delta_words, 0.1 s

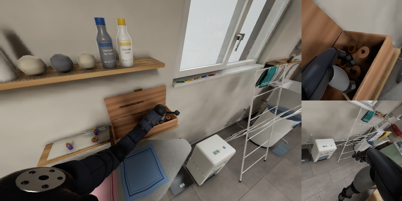R 584 139 -55, 0 100 0, 44 0 90, 96, tips 15 -12 123, 21 106 124, 4 106 125, -13 107 122, -28 104 102. L 79 560 550, 0 100 4, -11 4 -99, 43, tips 15 -18 125, 24 -76 126, 7 -76 125, -10 -40 62, -21 -39 57. Base. Head 26 34. Camera 1581, 0 56 83, 100 0 0

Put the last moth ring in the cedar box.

R right 0 L close 1t500501500i500500500m500500500r500500504l500500502 B500500500 E500500
